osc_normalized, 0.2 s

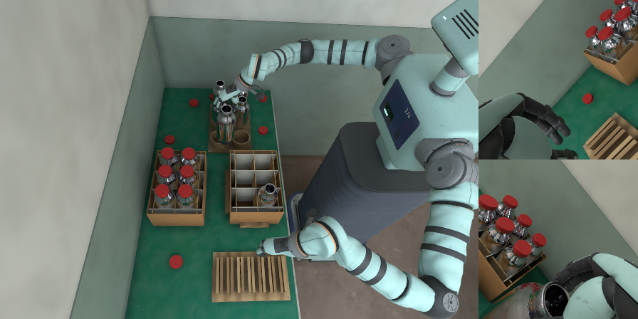R 619 -129 333, 0 -1 -100, 99 13 0, 34, tips 13 16 104, 20 63 105, 5 62 105. L 502 376 311, 0 1 -100, -100 0 0, 16, tips 12 -26 105, 20 -54 105, 5 -54 106. Base. Camera 640 567 1086, -7 -54 -84, -100 3 6

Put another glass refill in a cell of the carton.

[-0.081, 0.276, -0.006, -0.001, -0.001, 0.086, 0.52, 0.000, 0.000, 0.000, 0.000, 0.000, 0.000, 0.000, 0.000, 0.000, 0.000, 0.002, -0.001, 0.000, 0.000, 0.000, 0.62, 0.000, 0.000, 0.000, 0.000, 0.000, 0.000, 0.000, 0.000, 0.000, 0.000, 0.000, 0.000]
